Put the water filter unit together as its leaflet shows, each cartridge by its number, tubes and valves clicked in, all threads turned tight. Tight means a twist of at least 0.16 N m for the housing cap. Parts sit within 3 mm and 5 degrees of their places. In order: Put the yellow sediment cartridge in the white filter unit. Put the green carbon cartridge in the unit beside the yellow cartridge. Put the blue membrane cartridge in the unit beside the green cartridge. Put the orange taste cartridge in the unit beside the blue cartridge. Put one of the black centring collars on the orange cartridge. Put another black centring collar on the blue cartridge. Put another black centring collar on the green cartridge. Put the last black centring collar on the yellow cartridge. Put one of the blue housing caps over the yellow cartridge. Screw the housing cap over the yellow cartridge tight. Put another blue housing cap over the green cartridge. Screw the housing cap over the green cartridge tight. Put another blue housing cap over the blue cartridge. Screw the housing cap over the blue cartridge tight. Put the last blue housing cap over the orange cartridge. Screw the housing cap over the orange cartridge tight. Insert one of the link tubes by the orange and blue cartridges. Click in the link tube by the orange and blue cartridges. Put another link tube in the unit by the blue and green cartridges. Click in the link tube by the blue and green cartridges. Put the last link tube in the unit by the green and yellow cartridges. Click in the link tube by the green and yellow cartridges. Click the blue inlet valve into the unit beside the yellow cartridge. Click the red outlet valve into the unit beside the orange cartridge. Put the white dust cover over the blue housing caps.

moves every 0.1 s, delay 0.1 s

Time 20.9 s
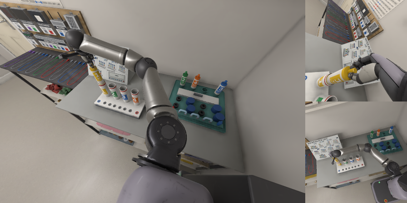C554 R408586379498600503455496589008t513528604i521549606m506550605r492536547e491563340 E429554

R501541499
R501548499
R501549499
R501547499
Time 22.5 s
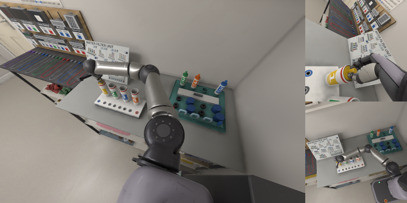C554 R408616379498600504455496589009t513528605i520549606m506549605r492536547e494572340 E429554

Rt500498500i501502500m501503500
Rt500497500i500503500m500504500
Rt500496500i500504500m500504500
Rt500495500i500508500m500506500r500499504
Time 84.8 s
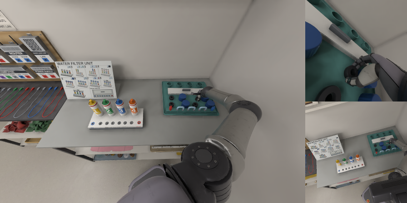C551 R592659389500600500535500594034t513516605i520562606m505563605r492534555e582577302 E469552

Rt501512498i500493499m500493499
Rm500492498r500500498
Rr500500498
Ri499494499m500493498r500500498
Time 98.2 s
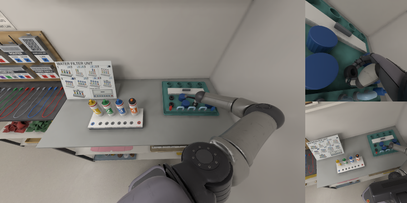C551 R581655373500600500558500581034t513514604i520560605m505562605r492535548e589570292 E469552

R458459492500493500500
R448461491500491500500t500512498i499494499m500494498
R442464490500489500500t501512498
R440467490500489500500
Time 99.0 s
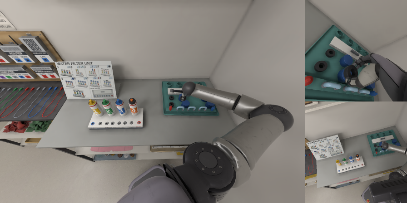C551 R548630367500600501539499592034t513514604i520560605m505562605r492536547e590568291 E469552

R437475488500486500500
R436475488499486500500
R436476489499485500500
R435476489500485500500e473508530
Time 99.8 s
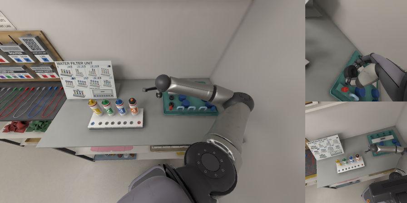C551 R505614359500600500506500600034t513514604i520560605m505562605r492536547e575573309 E469552

R434482488500486500500e455505528
R434484487500487501500
R433486487500487501500
R432489487500488500500
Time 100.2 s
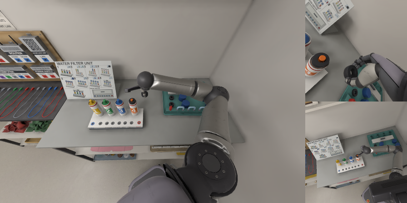C551 R482608355500600500489500599034t513514604i520560605m505562605r492536547e559575319 E469552

R432492487500489500500e443501516
R435497488501491500500e445503511
R440503488501492500500e448504507
R451508490501494501500e458504503
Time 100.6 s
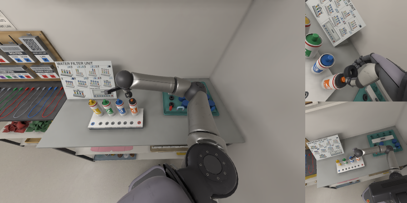C551 R459605351501600500476500597034t513514604i520560605m505562605r492536547e539575325 E469552

R465512493
R479511495
hold
R496502498500500500500
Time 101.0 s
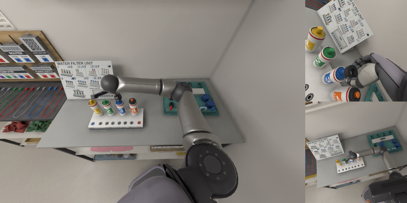C551 R445609348500600500471500596034t513514604i520560605m505562605r492536547e528576326 E469552

hold
hold
hold
R500501499
R500503499501500499500
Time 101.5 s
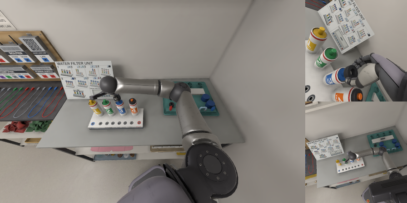C551 R444609348500600500471500596034t513514604i520560605m505562605r492536547e527577326 E469552

R500505500502500498500
R499505500
R499506500
R499506499501500499500
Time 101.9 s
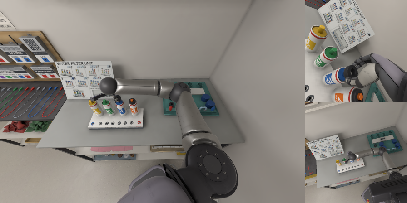C551 R444611348502600502471499596034t513514604i520560605m505562605r492536547e526577326 E469552

R500506499
R499506498
R499506498
R499506498
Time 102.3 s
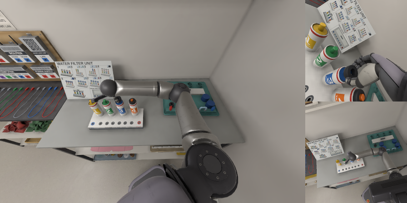C551 R444613349502600503471498596034t513514604i520560605m505562605r492536547e526578326 E469552

R500506499
R500507499
R500506499
R500506499
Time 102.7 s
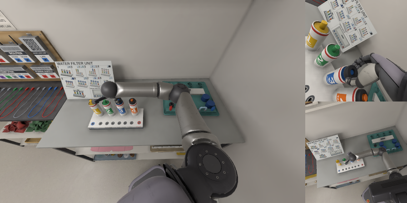C551 R444616348502600503471498596034t513514604i520560605m505562605r492536547e526578326 E469552

R500506499
R500506499
R499504499t500511498m500493497
R499502499
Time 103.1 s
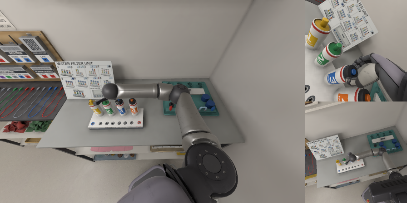C551 R444618348502600503471498596034t513514604i520560605m505562605r492536547e526579326 E469552

hold
hold
hold
hold
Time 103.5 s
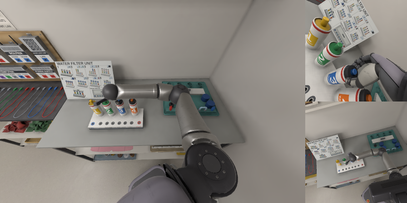C551 R444619349502600503471498596034t512514604i520560605m505561604r492536547e526580326 E469552

Rt500506499i500498499m500497499
Rt501500500i500499500m500499500
Rt500499500i500502500m500501500
Rt500497500i500503500m500503500
Rt500496500i500504500m500504500
Rt500495500i500508500m500506500r500499502
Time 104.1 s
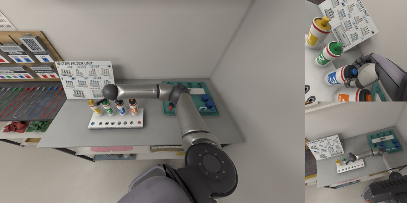C551 R444619349502600503471498596039t513511604i520562605m505563605r492536547e526580326 E469552

Rt500498500r500499504
Rm500504500r500498505
Rr500499505
Rm500501501r500499504
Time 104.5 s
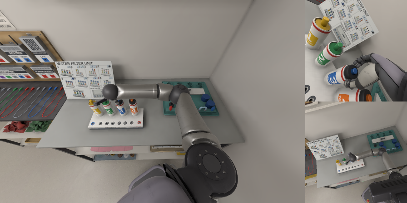C551 R444619348502600503471498596048t512508604i520569605m505569605r492534551e526580326 E469552

R500494499r500500503e500501500
R500486499r500500502e500499500
R502479499i500501500m500501500
R505477501
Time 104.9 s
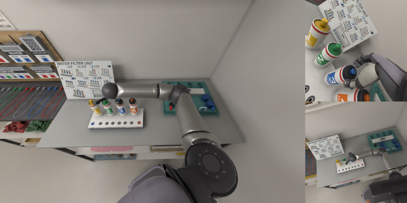C551 R444616349502600503471498596048t512509604i520569605m505569606r492534555e526580326 E469552

R514479505500502500500
R527482511500505500500
R540489517500510500500e532497499
R551496522500514500500e539499497
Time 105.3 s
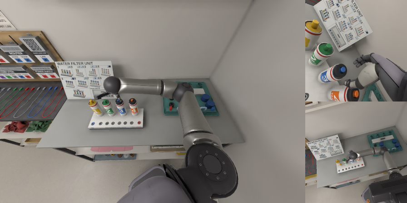C551 R450610351502600502474498597049t512509604i520570605m505570605r492534555e530577326 E469552

R557504525499517500500e540501495
R559510526499519500500e539502493
R559514525500521500500e537504491
R557518524500522500500e534505490
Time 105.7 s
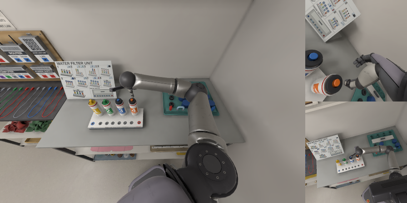C551 R469611360502600501494499600049t512509604i520570605m505571605r492534555e543576325 E469552

R555521523500523500500e529505490
R554523523500523500500e526505490
R553524523500523500500
R552525523500523500500
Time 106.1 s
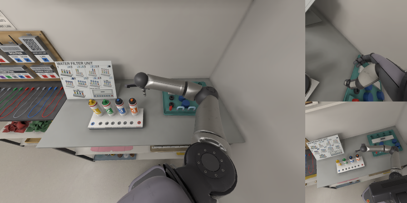C551 R489618369502600500521499598049t512509604i520570605m505571605r492534555e554578321 E469552

R551526522500523501500
R551528522500523501500
R552530522501523500500
R552532523501523500500e508510494
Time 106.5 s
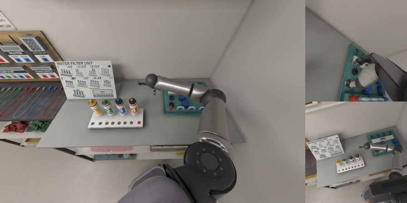C551 R506628377501600499547500588049t512509604i520570605m505571605r492534555e561579318 E469552

R552533523501522500500
R551535522500520500500
R548534520500517500500
R544534518500515500500
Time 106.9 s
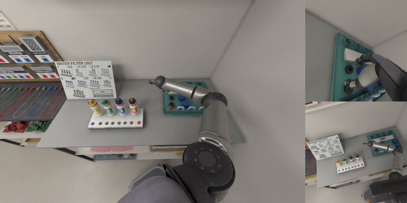C551 R524640385500600499568500573049t512509604i520570605m505571605r492534555e563582316 E469552

R535530514501511500500
R524526510
R513518505
R506510502
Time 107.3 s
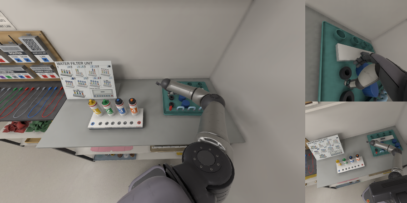C551 R536651390500600500577500564049t512509604i520570605m505571605r492534555e562584316 E469552

hold
hold
hold
R498505499
R498512499
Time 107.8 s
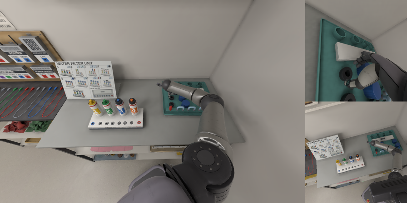C551 R537652391500600500576500564049t512509604i520570605m505571605r492534555e562585316 E469552

R499517499
R500516499
R500511499
hold
